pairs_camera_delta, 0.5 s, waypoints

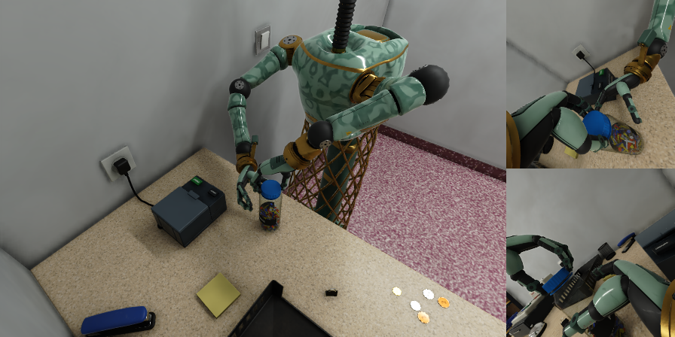R 25 71 767, 70 50 -51, -71 51 -48, 81, tips 13 -10 103, 18 89 104, 3 90 105. L 46 46 714, 3 70 71, 100 0 -3, 42, tips 13 -13 104, 18 -67 105, 3 -68 105. Camera 1615, -2 -71 -71

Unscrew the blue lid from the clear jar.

R: position x=+37 y=+27 z=-27 rotation rx=+0.1 ry=+0.1 rz=+0.0 thumb thumb_x=+0 thumb_y=+0 thumb_z=+0 index index_x=+0 index_y=+0 index_z=+0 | L: position x=+0 y=+0 z=+0 grip=-15 thumb thumb_x=+4 thumb_y=-42 thumb_z=-18 index index_x=-1 index_y=+29 index_z=-9 middle middle_x=+1 middle_y=+18 middle_z=-5
